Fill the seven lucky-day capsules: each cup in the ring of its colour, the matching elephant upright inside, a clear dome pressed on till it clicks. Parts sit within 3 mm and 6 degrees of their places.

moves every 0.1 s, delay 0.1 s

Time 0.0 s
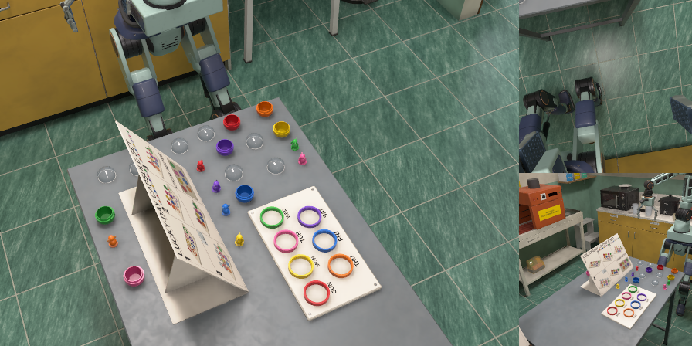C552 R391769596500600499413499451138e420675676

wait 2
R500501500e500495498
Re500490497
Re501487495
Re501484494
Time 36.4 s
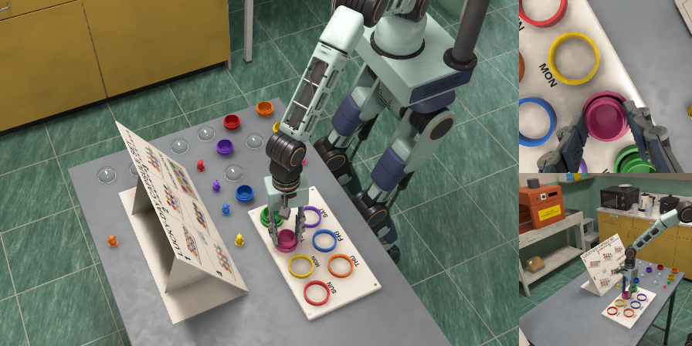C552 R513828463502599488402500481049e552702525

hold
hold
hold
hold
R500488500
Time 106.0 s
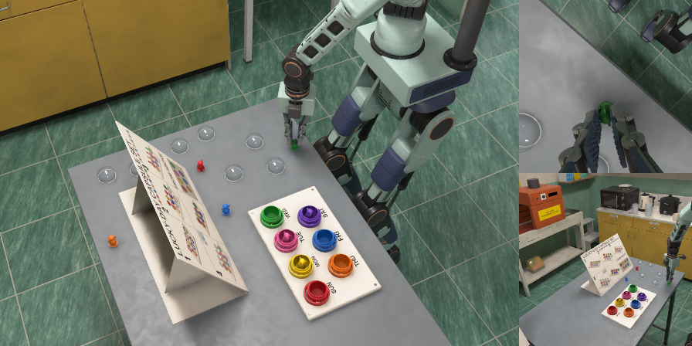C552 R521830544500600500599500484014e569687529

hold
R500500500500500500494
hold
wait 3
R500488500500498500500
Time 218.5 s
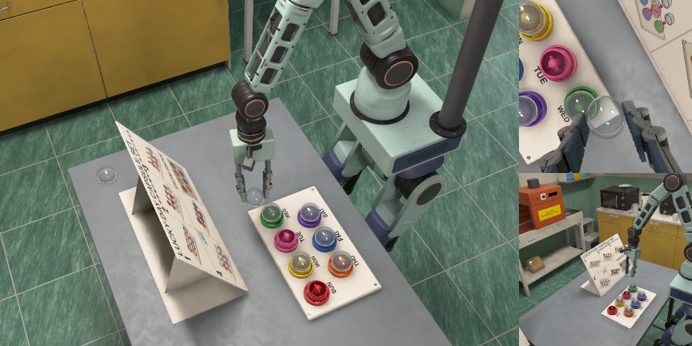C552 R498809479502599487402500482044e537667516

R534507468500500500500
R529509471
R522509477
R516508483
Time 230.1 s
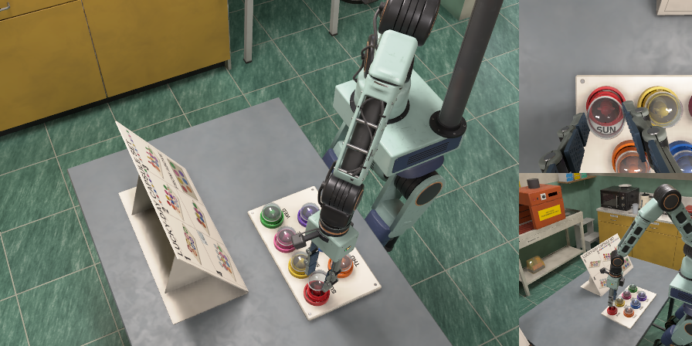C552 R531818427490599492436500577044e564677477

R500515499
R500511500
R500509500
R501511501
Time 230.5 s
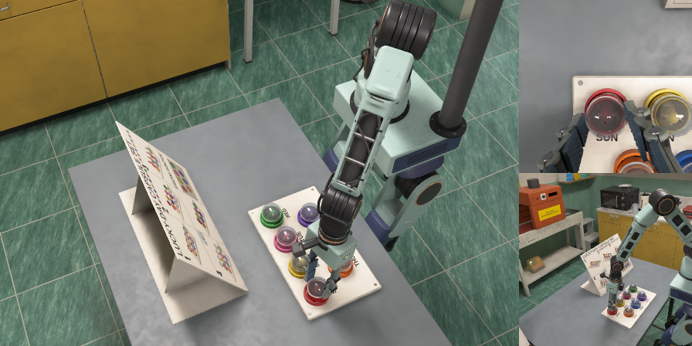C552 R531823426490599492436500576046e562681473

R501513502
R502515503
R502518504
R502518504
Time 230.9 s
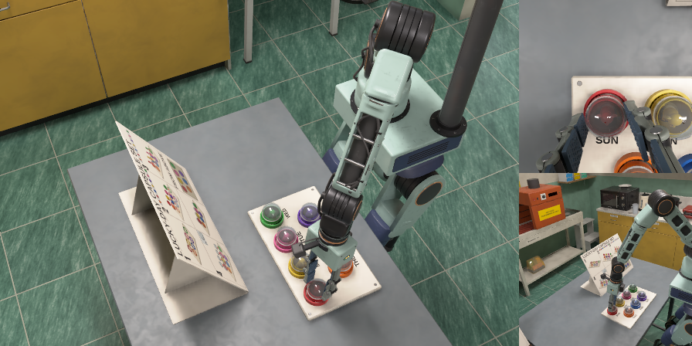C552 R531825426489599490436501576047e562681472

hold
hold
R501509502
R500501500502500499512
R500499500502500499500
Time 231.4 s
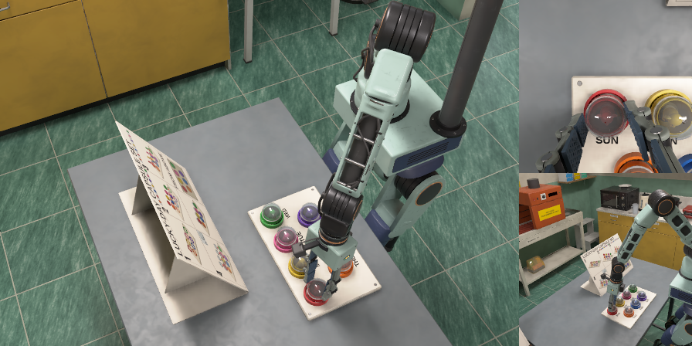C552 R531824426490599491436500576050e562681473

hold
hold
R500498499
R500490499
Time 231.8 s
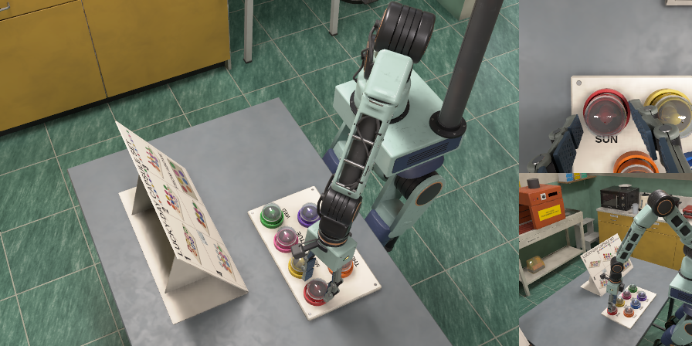C552 R531824426490599492436500576060e562681473

R500479501
R502469506
R504463510500500500520
R507459514
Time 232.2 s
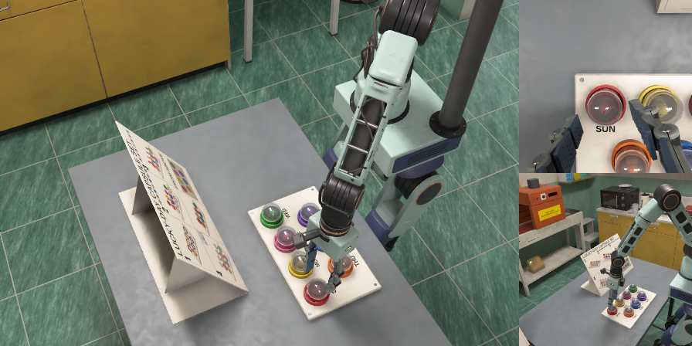C552 R532811428490599491435500576060e565673482

R508460517
R508463517
R506467515
R505474511
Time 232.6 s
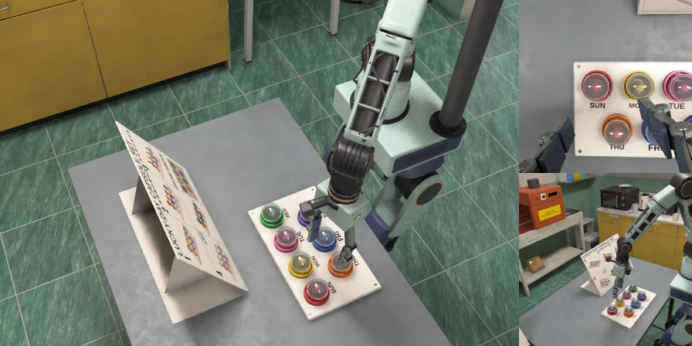C552 R535793436490599491436501576080e569664499

R503481509
R502491505
hold
R500500499
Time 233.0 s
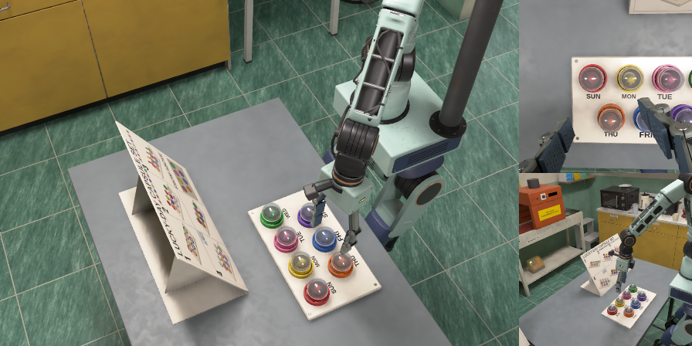C552 R536789438490599492436500577080e570662504

hold
hold
hold
hold
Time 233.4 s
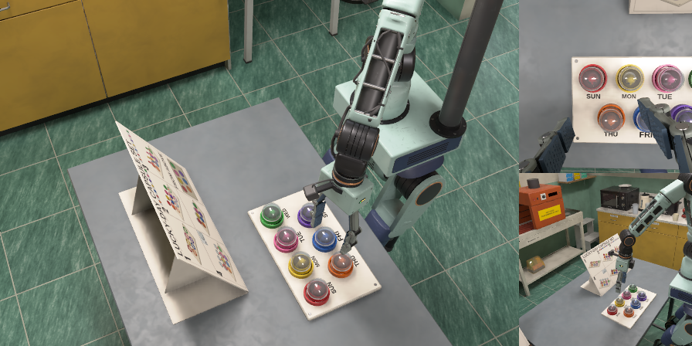C552 R536789438490599492436500577080e570662504

hold
hold
hold
hold
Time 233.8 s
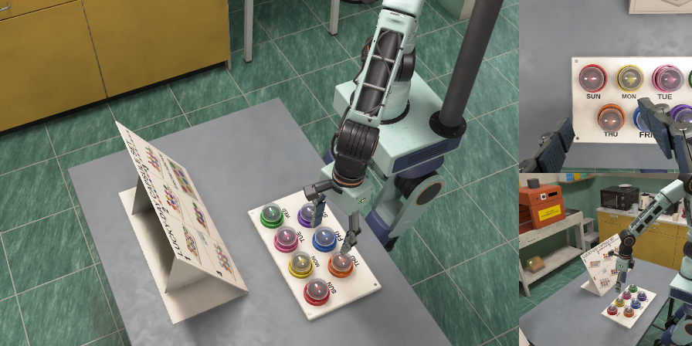C552 R536789438490599492436500576080e570662504

done
